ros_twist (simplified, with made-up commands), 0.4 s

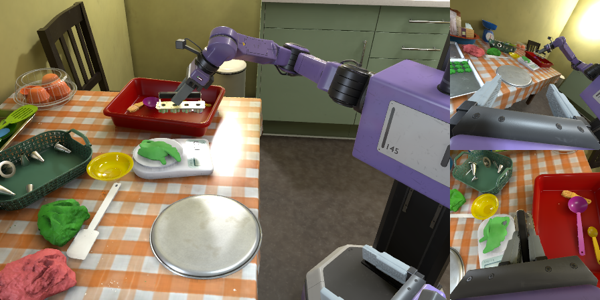R 401 -596 151, 50 -39 -77, -62 -78 0, 19. L 565 115 190, -2 -99 -13, -98 0 18, 94. Camera 969 287 712, -53 -62 -58, -76 64 1

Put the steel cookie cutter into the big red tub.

right_twist: {linear: {x: -0.083, y: -0.170, z: -0.073}, angular: {x: 0.00, y: -0.02, z: -0.19}}
right_gripper: {position: 0.000}
left_twist: {linear: {x: 0.000, y: 0.000, z: 0.000}, angular: {x: 0.00, y: 0.00, z: 0.00}}
left_gripper: {position: 0.094}
